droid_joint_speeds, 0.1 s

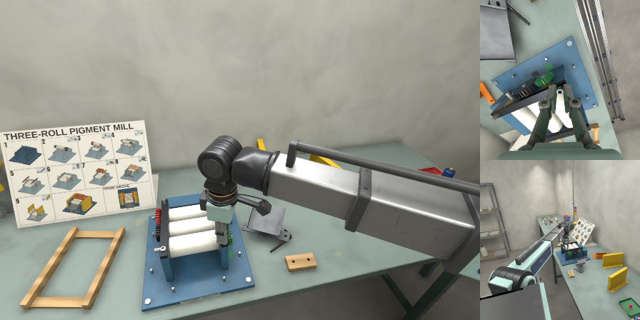R joints 36 91 118 118 0 -91 168, 614 -411 143, 1 -1 -100, 41 91 0, 12. Torso joints 715. Base. Camera 666 -21 648, -19 -79 -58, -98 22 1

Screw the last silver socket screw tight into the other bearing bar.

[0.01, 0.00, 0.001, 0.001, 0.02, -0.01, -2.01, 0.72, 0.000, 0.000, 0.000, 0.00]
